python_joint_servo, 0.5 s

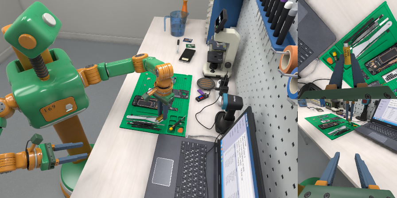R joints 51 45 -38 115 -74 65 -31, 344 9 849, 4 90 -44, 100 -5 -1, 42. L joints 112 67 -88 78 -85 112 -68, 358 356 832, 1 -2 -100, -98 -18 -1, 17. Torso joints 585. Camera 833 9 1514, -61 36 -70, 54 84 -3
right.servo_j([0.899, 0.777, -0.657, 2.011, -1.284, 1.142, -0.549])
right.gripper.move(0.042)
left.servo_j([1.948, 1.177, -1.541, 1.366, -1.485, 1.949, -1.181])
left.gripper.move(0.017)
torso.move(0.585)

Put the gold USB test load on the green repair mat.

right.servo_j([0.836, 0.428, -0.902, 2.125, -1.899, 0.795, -0.134])
left.servo_j([1.954, 1.329, -1.535, 1.227, -1.613, 1.971, -0.813])
left.gripper.move(0.000)
